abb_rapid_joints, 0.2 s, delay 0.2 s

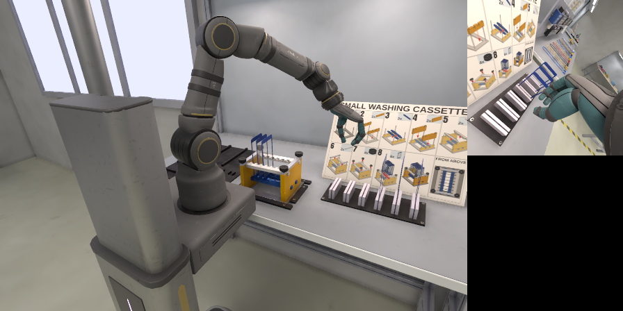R joints 14 14 -18 106 -36 46 79, 404 -296 201, 0 1 -100, 3 -100 -1, 15, tips 13 26 104, 18 54 105, 3 54 105. Torso joints 569. Base. Camera -394 -447 502, 74 54 -40, 56 -82 -8
MoveAbsJ [14.1,13.7,-18.4,105.8,-36.4,45.9,79.3], vmax, fine, tool0;
g_MoveTo 15.2;
Set_thumb [13.1,25.8,104.3];
Set_index [17.8,53.7,105.0];
Set_middle [3.1,53.5,105.3];
Set_torso [568.6];
Set_base [0.0,0.0,0.0];

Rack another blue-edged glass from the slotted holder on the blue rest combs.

MoveAbsJ [26.2,31.1,-18.5,85.4,-26.7,42.7,66.1], vmax, fine, tool0;
Set_thumb [12.8,26.1,104.4];
Set_index [17.7,53.3,105.1];
Set_middle [3.1,53.7,105.4];
Set_base [0.1,-0.2,0.0];
